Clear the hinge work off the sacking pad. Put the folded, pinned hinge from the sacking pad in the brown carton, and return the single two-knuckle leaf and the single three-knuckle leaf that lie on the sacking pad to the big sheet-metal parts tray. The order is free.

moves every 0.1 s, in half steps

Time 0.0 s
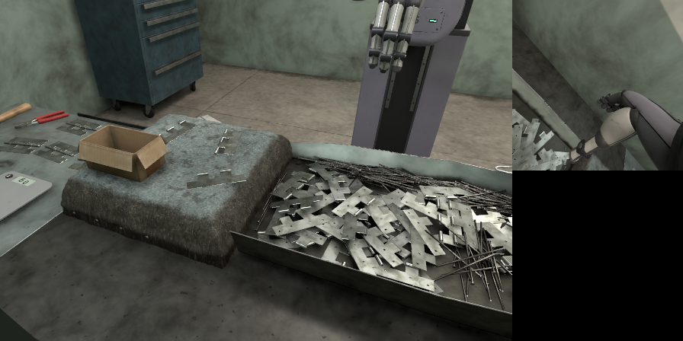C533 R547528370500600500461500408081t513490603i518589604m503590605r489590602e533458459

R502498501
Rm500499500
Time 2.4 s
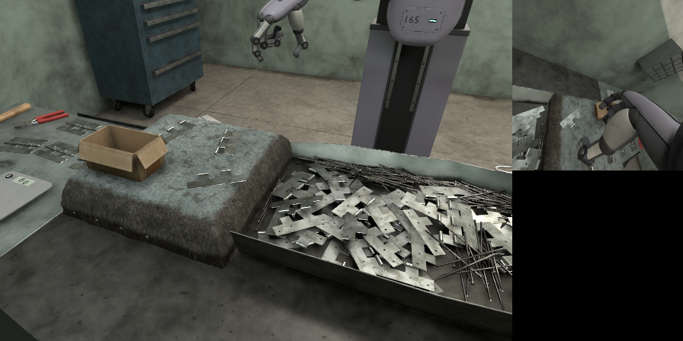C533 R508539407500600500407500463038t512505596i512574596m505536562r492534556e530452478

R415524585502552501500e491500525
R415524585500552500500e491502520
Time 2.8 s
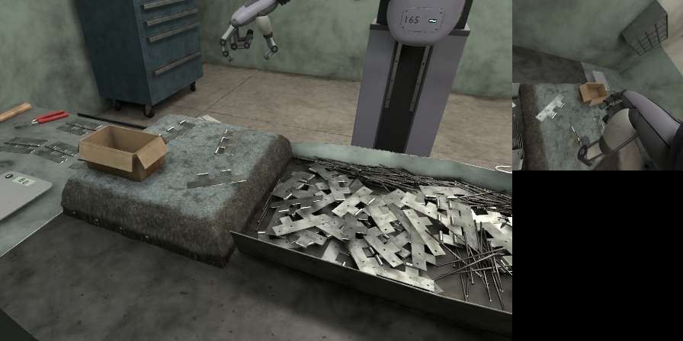C533 R495543421500600500400500490038t512505596i512574596m505536562r492534556e528452482

R422522578502548501500
R431520569499542502500
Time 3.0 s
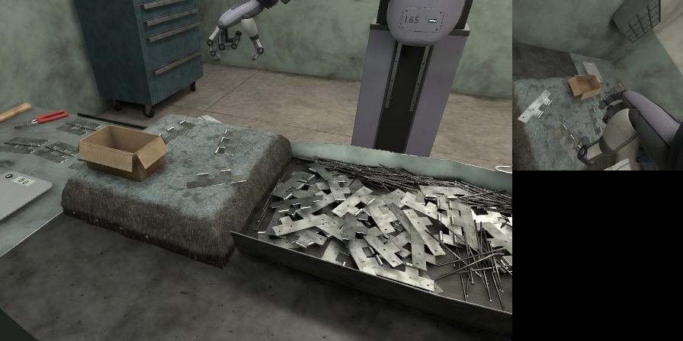C533 R488545427500600500400500503038t512505596i512574596m505536562r492534556e526453483

R450514552499532502500
R471508532
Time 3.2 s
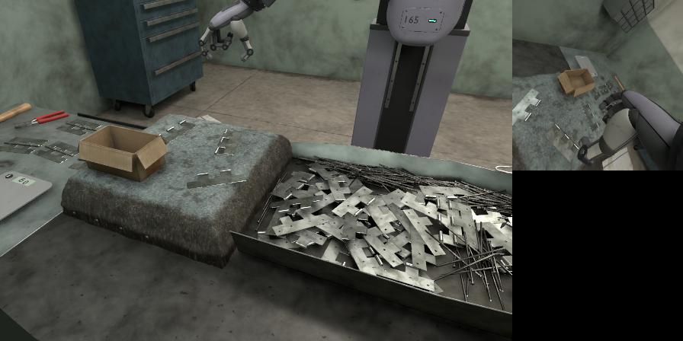C533 R484546431500600499401500512038t512505596i512574596m505536562r492534556e525453484

R488502514
hold
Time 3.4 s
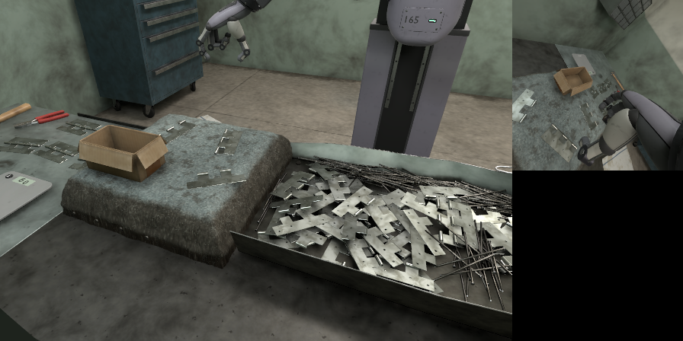C533 R483546432500600499401500514038t512505596i512574596m505536562r492534556e525454484

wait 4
R503498499
hold
R504496500
hold
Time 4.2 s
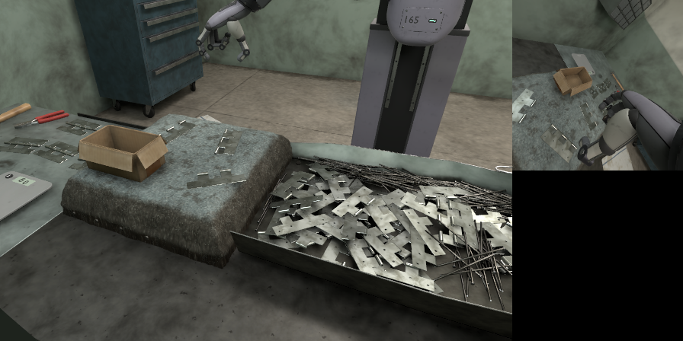C533 R483546432500600500401500514038t512505596i512574596m505536562r492534556e525454484

hold
hold
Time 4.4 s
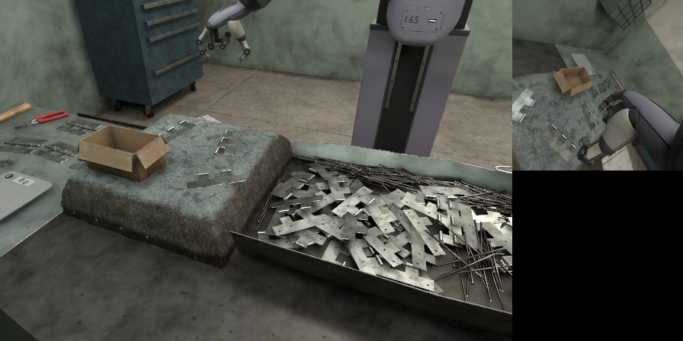C533 R483546432500600500401500514038t512505596i512574596m505536562r492534556e525453484

R499502502
R483518513500506500500
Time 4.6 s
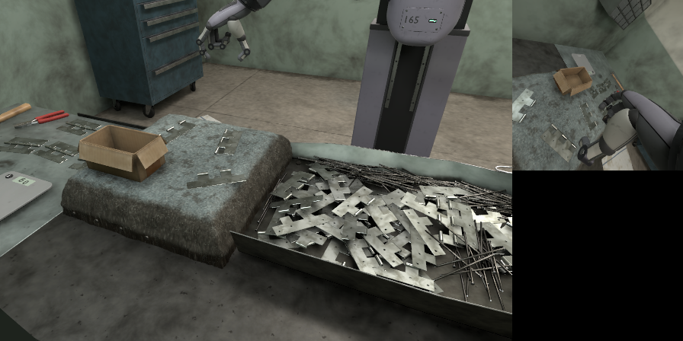C533 R483546432500600500401500514038t512505596i512574596m505536562r492534556e525453484

R465540526500512500500
R441562543500518500500
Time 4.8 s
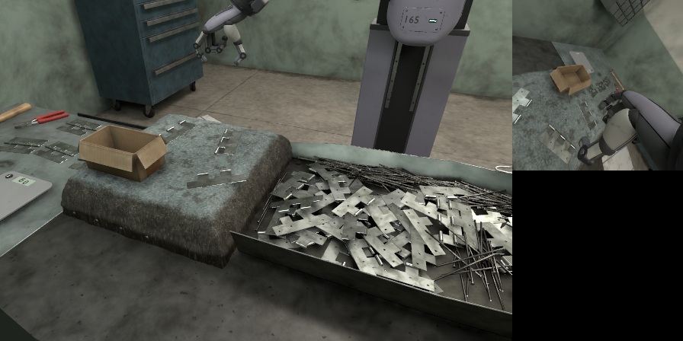C533 R480550434500600500402500518038t512505596i512574596m505536562r492534556e524454484

R426580554500524500500
R416590563500526500500
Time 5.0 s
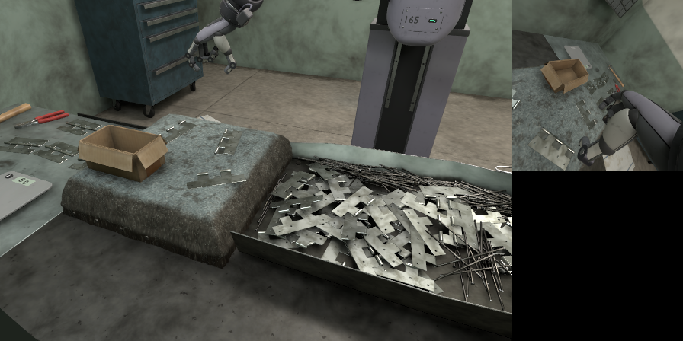C533 R474556439500600500403500524038t512505596i512574596m505536562r492534556e520457482

R412594567500528500500
R411596569502528501500
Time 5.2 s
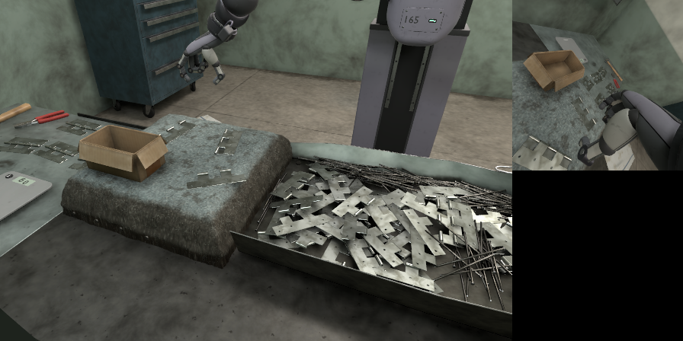C533 R467564444501600500405501531038t512505596i512574596m505536562r492534556e516462481

R410596571502528501500
R412594570502528501500
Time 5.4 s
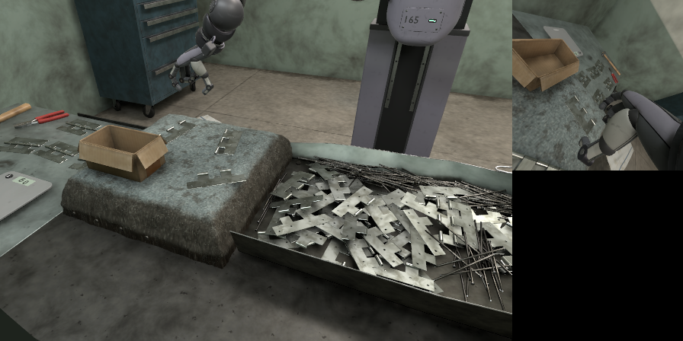C533 R460571449501600500408500538038t512505596i512574596m505536562r492534556e511468480

R417590566499526502500
R429576556499524502500
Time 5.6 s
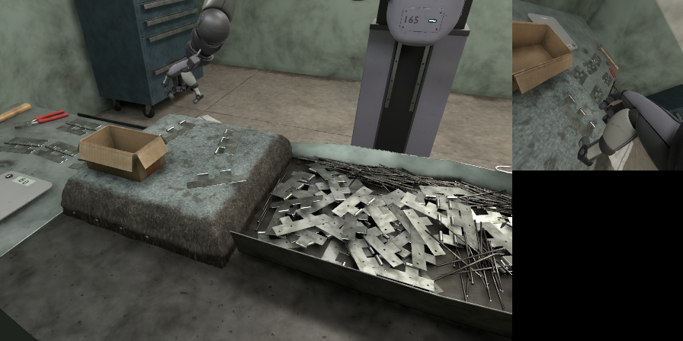C533 R453579454501600500411500545038t512505596i512574596m505536562r492534556e506474479

R442560545499518502500
R463538529
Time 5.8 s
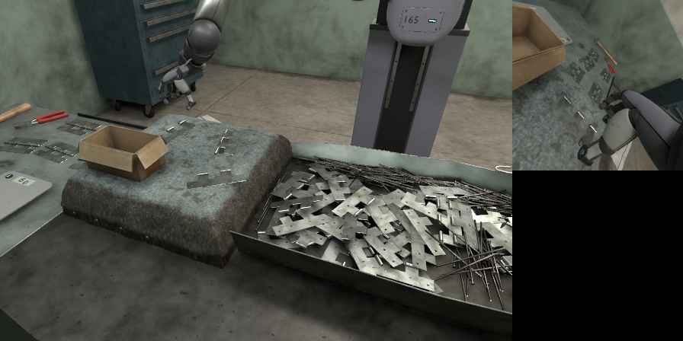C533 R449583458500600500413500550038t512505596i512574596m505536562r492534556e503479479

hold
hold
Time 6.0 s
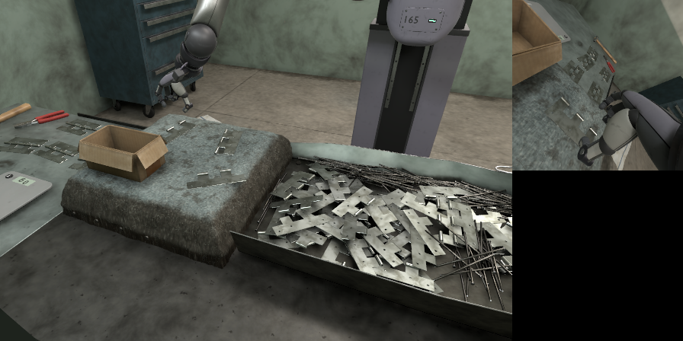C533 R447585459500600500414500551038t512505596i512574596m505536562r492534556e502482480

R502500501500502500500
hold
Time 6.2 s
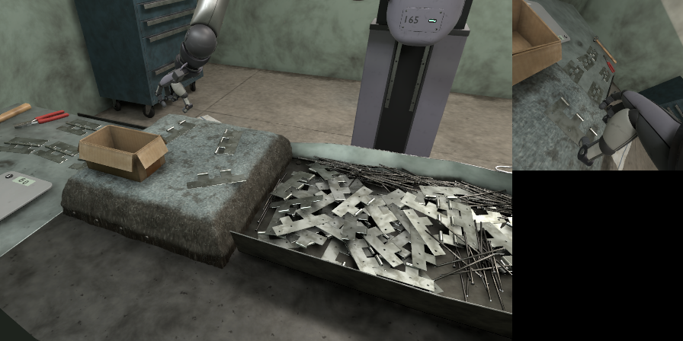C533 R447585459500600500414500551038t512505596i512574596m505536562r492534556e502482480

hold
hold
R499526502
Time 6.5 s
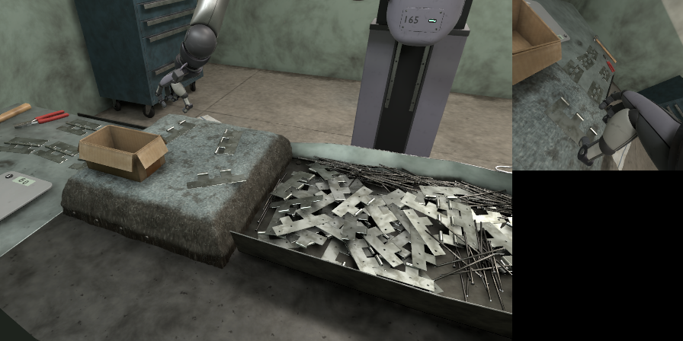C533 R447585459500600500414500551038t512505596i512574596m505536562r492534556e502482479

R495556504
R494580506500498500500
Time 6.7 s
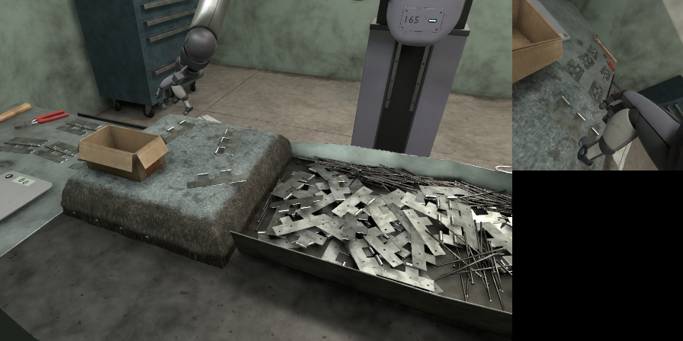C533 R447588459500600500414500551038t512505596i512574596m505536562r492534556e501485479

R494588506
R498578503
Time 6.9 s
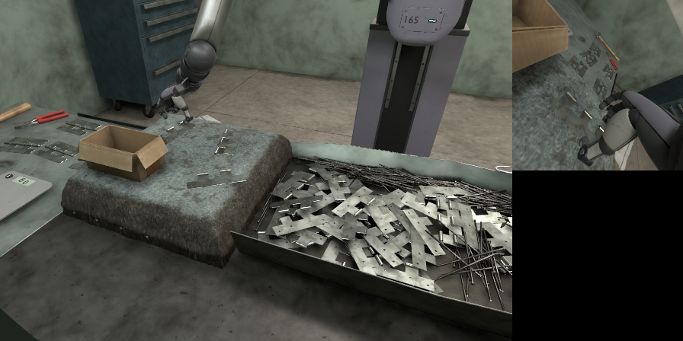C533 R446595460501600500414500551038t512505596i512574596m505536562r492534556e500490477

R499562502
R502540501
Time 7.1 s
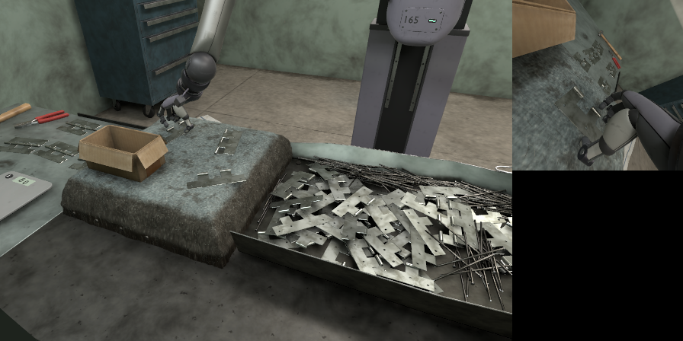C533 R446601460501600500414500551038t512505596i512574596m505536562r492534556e499495475

hold
R502516501500500500500t501503497i501495495
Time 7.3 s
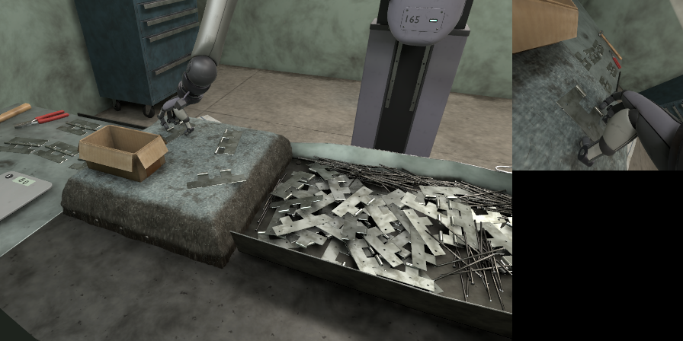C533 R446602460500600500414500550038t512505595i512575596m505536562r492534556e499496474

Rt501505496
Ri500494497
